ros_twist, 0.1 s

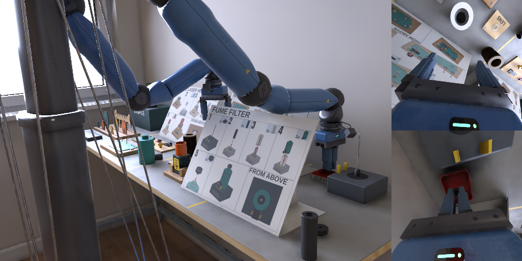R 604 -412 809, 0 0 -100, -95 32 0, 13. L 549 15 948, 4 -2 -100, -16 99 -3, 94. Base. Camera -500 -806 1208, 73 65 -23, 65 -75 -5

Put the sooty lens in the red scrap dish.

right_twist: {linear: {x: -0.046, y: 0.030, z: -0.076}, angular: {x: 0.10, y: 0.25, z: 0.00}}
right_gripper: {position: 0.009}
left_twist: {linear: {x: 0.000, y: 0.000, z: 0.000}, angular: {x: 0.00, y: 0.00, z: 0.00}}
left_gripper: {position: 0.094}
cmd_vel: {linear: {x: 0.000, y: 0.000}, angular: {z: 0.00}}
